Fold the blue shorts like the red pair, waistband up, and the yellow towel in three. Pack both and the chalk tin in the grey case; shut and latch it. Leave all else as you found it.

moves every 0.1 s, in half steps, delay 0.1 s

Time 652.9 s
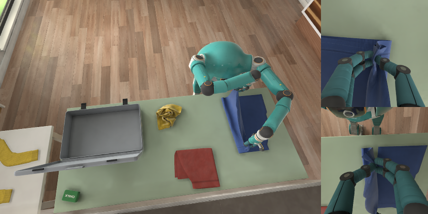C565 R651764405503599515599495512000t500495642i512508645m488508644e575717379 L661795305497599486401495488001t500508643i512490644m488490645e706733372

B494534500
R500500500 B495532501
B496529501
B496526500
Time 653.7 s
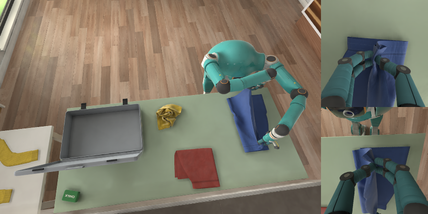C565 R675764408503599515599495513000t500495642i512508645m488508644e601717382 L685795308497599486401495488001t500508643i512490644m488490645e732733376

hold
hold
hold
hold
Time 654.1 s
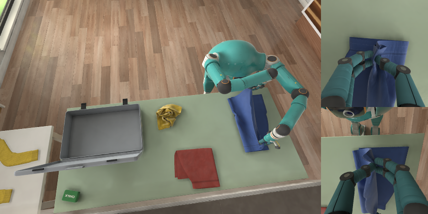C565 R675764408503599515599495513000t500495642i512508645m488508644e603717382 L686795308497599486401495488001t500508643i512490644m488490645e733733376

hold
hold
hold
R508504500 L500502500
R517506501500500497500 L503502500500500503500
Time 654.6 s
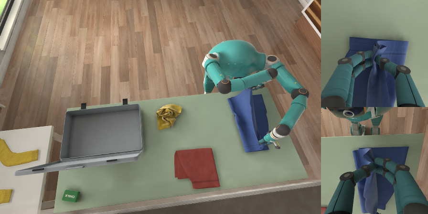C565 R676764408503599515599495513000t500495642i512508645m488508644e602717382 L686795308497599486401495488001t500508643i512490644m488490645e733733376

R524510503 L506504500501500504500
R530512503500500494500 L504504499501500504500
R535518503500500494500 L504506499500500506500
R538520504500500494500 L506506500500500506500
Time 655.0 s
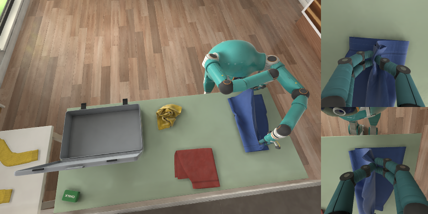C565 R681766409505599515599493513000t500495642i512508645m488508644e606719382 L686795308494599487401493488001t500508643i512490644m488490645e735734376

R540520502500500494500 L507506499500500506500
R540520502500502494500 L507506499500500506500
R537522502500500494500 L506508500500500506500
R535524503500500492500 L504508499501500507500
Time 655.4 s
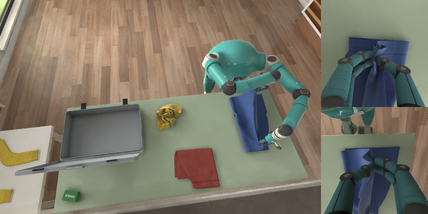C565 R689770409509598515599489512000t500495642i512508645m488508644e612722382 L688797308490599486401488488001t500508643i512490644m488490645e738735377

R535524503 L504506499501500507500
R535524503500500494500e524510503 L506508500500500506500
R537526502499500493500e521510503 L506508500500500506500
R535528503500500492500e520516501 L504508499500500506500
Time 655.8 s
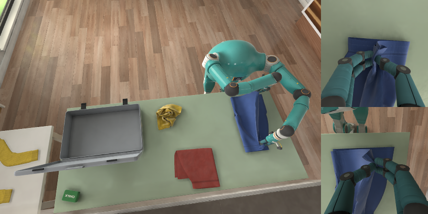C565 R697776410513598516598485512000t500495642i512508645m488508644e618725382 L689798308485598487402484488001t500508643i512490644m488490645e740736377

R535528503502500493500 L504506499501500507500
R534528502500500494500 L506508500501502507500
R532528503 L506508500501500507500
R531530502499502499500 L503508500501500507500
